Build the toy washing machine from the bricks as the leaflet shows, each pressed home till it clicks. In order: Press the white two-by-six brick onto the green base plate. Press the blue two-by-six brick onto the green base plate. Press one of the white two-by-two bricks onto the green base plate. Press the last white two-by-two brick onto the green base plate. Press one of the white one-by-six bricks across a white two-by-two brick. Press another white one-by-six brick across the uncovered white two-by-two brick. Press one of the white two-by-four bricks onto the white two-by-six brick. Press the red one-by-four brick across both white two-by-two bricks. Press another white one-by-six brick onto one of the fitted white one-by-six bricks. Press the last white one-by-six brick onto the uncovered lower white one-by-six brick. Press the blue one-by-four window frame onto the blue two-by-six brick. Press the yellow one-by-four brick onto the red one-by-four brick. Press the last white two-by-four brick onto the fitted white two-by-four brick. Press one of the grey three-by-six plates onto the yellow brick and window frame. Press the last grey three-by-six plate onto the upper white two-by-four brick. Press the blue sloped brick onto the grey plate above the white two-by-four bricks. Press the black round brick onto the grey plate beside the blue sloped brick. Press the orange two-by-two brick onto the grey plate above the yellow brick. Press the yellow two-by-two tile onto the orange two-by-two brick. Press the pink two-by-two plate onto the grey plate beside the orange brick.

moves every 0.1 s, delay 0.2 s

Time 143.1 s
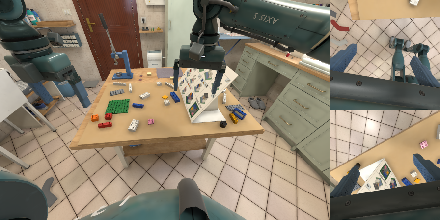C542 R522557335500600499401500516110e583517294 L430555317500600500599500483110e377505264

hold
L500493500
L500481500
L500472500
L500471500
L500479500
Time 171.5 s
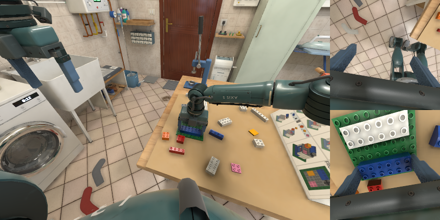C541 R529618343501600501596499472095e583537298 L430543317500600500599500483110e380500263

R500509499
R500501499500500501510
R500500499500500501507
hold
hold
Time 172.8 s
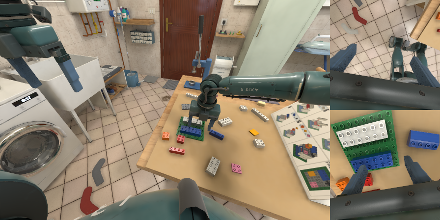C542 R539608340500600501596500473071e592531293 L430542317500600500599500483110e380500263

R553500488499497499500
R553500488499497499500
R553501488500497500500
R554502488500497500500
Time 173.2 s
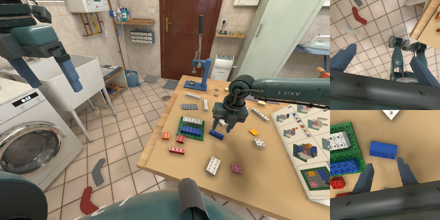C542 R562607335500600500597500478047e608529282 L430542317500600500599500483110e380500263

R554502488
R553503488499498499500
R551504489500497499500e517504473
R543505491500497500500e513502477
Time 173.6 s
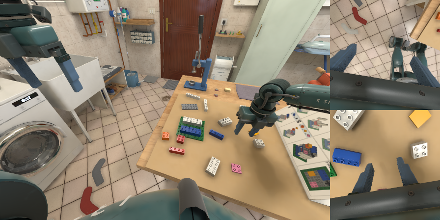C542 R584607330500600500598500481047e620531268 L430542317500600500599500483110e380500263

R533505493
R518504496
hold
hold
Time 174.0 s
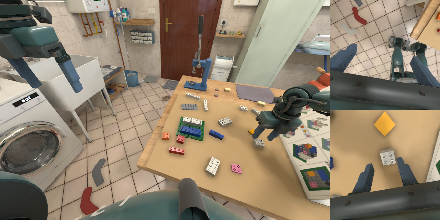C542 R601610326499600500599501484047e625533258 L430543317500600500599500483110e380500263

hold
R500505500
R500511500499500499500
R500515500
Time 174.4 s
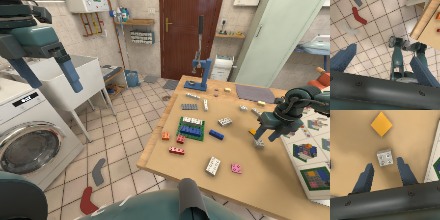C542 R601610326500600500599500484047e626533258 L430543317500600500599500483110e380500263

R500515500
R500514500
R500512500
R500509499
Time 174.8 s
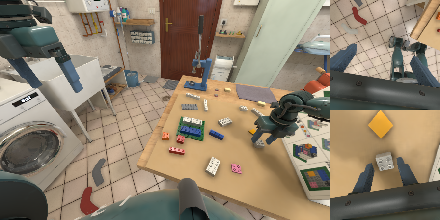C542 R602616326500600499599499484047e625535259 L430543317500600500599500483110e380500263

R500505500
hold
hold
R500500500500500500460
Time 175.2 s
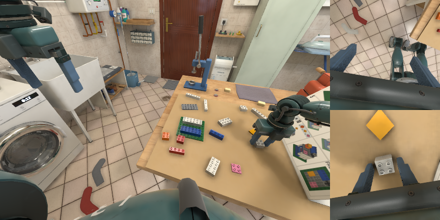C542 R602619326500600499599499484047e625536260 L430543317500600500599500483110e380500263

R500500500500500500460
R500500500500500500460
R500500500500500500464
hold
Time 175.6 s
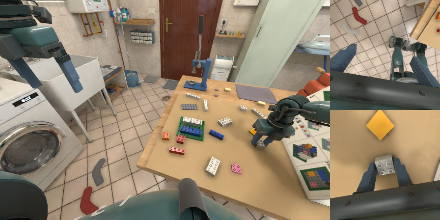C542 R602619326500600499599499484032e625536260 L430543317500600500599500483110e380500263

hold
R499499500
R493491502
R484482505
R469480511500501500500
R457484515500502500500e484489525
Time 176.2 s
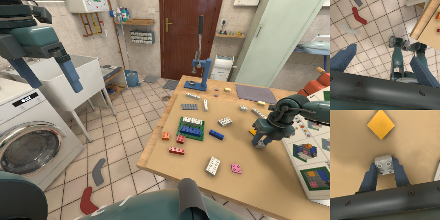C542 R600618326500600499599499484031e625536260 L430543317500600500599500483110e380500263

R449488517500503500500
R448490517500503501500
R448493517500503501500
R448494517
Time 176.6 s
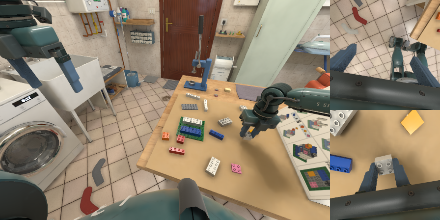C542 R584611332501600499598499482031e619532269 L430543317500600500599500483110e380500263

R448495518500502500500
R448495518500503500500e464495530
R448496518500503500500
R448497518500502500500
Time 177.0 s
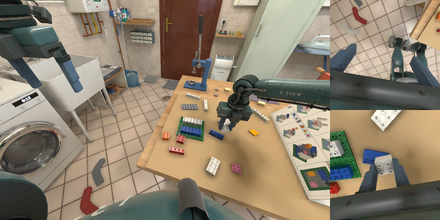C542 R562608339501600499598499478031e607531283 L430543317500600500599500483110e380500263

R448499517500502501500
R450500516500502501500
R456503515501502500500
R464506512501502500500
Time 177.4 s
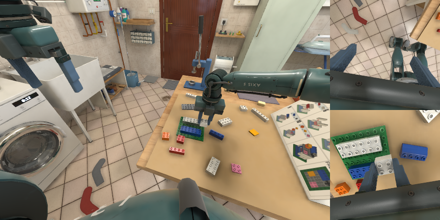C542 R540607346500600498597499475031e590531294 L430543317500600500599500483110e380500263

R476509509
R486511505
R494508502
R499503501500501500500
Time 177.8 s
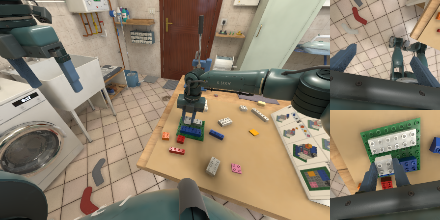C542 R525609351500600499596499472031e576534300 L430543317500600500599500483110e380500263

R501500500
hold
hold
R501502500
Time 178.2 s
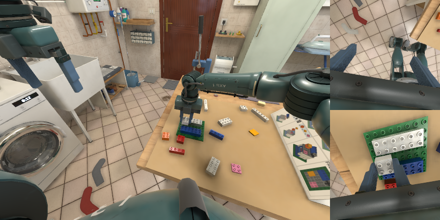C542 R523611352500600499596500471031e574536300 L430543317500600500599500483110e380500263

R501504499
R501504499
R500503500
R500504500
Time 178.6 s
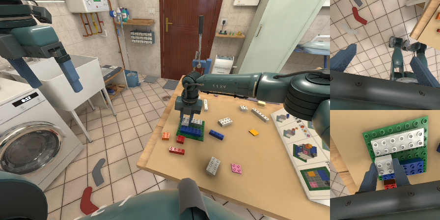C542 R523612351500600499596499471031e574536300 L430543317500600500599500483110e380500263

R500504500
hold
hold
hold
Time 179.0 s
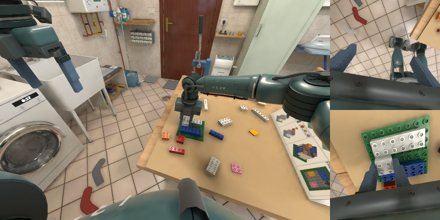C542 R523613351500600499596499471031e574537300 L430543317500600500599500483110e380500263

R499505500
R499509500
R499508500
R500504500
R500503500
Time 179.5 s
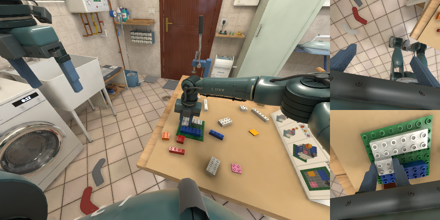C542 R523616352500600499596499471031e574538301 L430543317500600500599500483110e380500263

R500504500
R500505500
R500508500
R500512500
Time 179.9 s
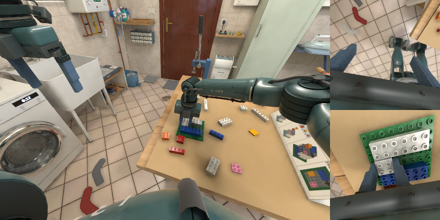C542 R523617352500600499596499471031e573539301 L430543317500600500599500483110e380500263

R500515500
R500514499
hold
hold
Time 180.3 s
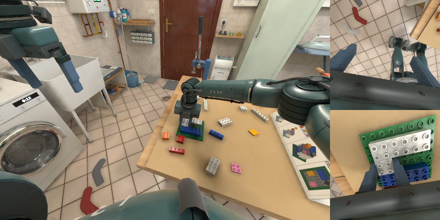C541 R523618352500600499596500471031e573540301 L430543317500600500599500483110e380500263

hold
R500507500
R500501500500500500510
R500500500500500500508
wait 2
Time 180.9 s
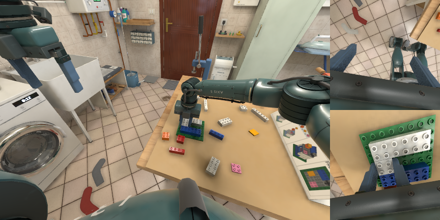C542 R523617352500600499596500471031e573539301 L430543317500600500599500483110e380500263

R500499500
hold
R500497500
R501488500
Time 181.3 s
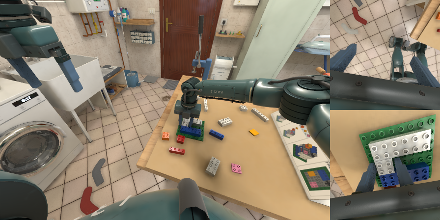C542 R523617352500600499596500471039e573539301 L430543317500600500599500483110e380500263

R504479499500500500509
R521477499
R539482498
R550489497
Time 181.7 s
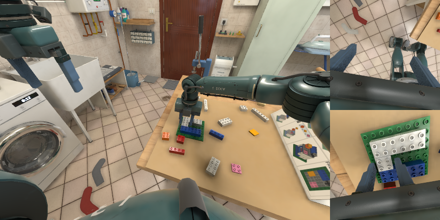C542 R524613351500600500596499471039e575536300 L430543317500600500599500483110e380500263

R551493497
R551496497e533494483
R552497497500501500500e531494482
R552498497
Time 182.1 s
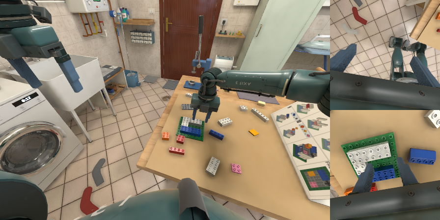C542 R542607351500600500596500471048e589533295 L430543317500600500599500483110e380500263

R552499497
R552500497
R552500497
R552500497
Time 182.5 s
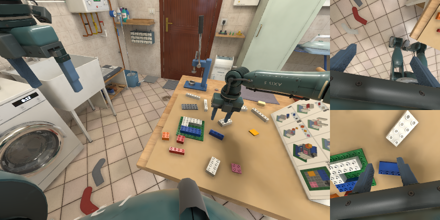C542 R564606349500600500596500471048e602531287 L430542317500600500599500483110e380500263

R552500498
R552500497
R550500497
R542500497
